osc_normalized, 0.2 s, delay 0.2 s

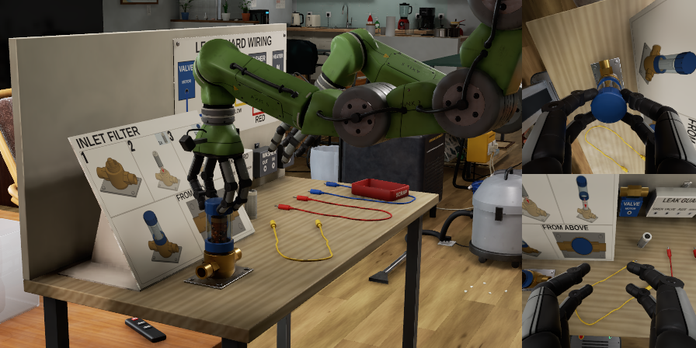R 596 -110 201, 56 2 -83, 5 -100 1, 51, tips 18 -34 146, 18 34 147, -18 34 147, -18 -33 147. L 599 156 141, 0 0 -100, 97 -23 -1, 29, tips 19 22 145, 18 -23 146, -18 -23 146, -18 23 146. Base. Camera -163 1387 511, 47 -86 -21, -88 -48 0

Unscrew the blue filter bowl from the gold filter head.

[0.000, 0.000, 0.000, 0.000, 0.000, 0.000, 0.19, 0.000, 0.000, 0.000, 0.000, 0.000, 0.000, 0.000, 0.000, 0.000, 0.000, 0.000, 0.000, -0.005, -0.003, 0.001, -0.003, -0.004, 0.654, 0.77, 0.000, 0.000, 0.000, 0.000, 0.000, 0.000, 0.000, 0.000, 0.000, 0.000, 0.000, 0.000, 0.000, 0.000, 0.000]
